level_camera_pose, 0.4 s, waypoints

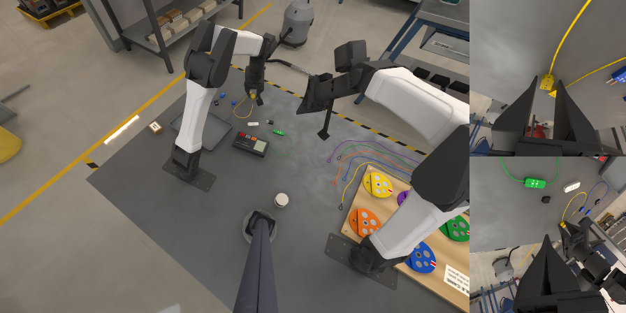R 220 496 437, -45 77 46, -89 -40 -21, 0. L 81 612 634, 1 95 31, -100 0 4, 29. Camera 626, 0 88 47, 100 0 0
R555624359455577546411460479000 L520653408501595531400500504029

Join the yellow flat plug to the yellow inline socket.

L520653409501595531400499504005
